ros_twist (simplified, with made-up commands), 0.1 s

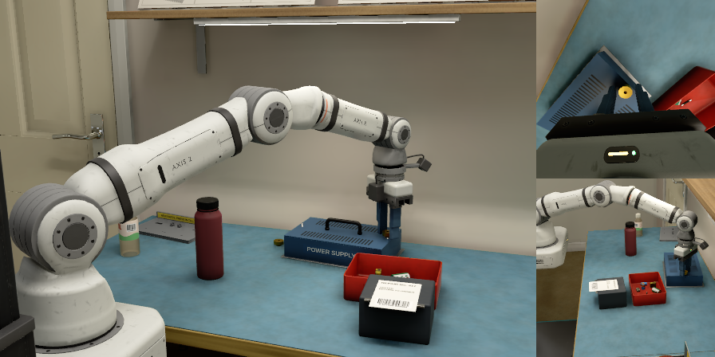R 717 -357 73, 0 0 -100, -69 -73 0, 34. Base. Camera -681 -627 546, 90 36 -24, 37 -93 -2

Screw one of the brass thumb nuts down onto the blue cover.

twist: {linear: {x: 0.000, y: 0.000, z: 0.000}, angular: {x: 0.00, y: 0.00, z: 0.00}}
gripper: {position: 0.000}
cmd_vel: {linear: {x: 0.000, y: 0.000}, angular: {z: 0.00}}
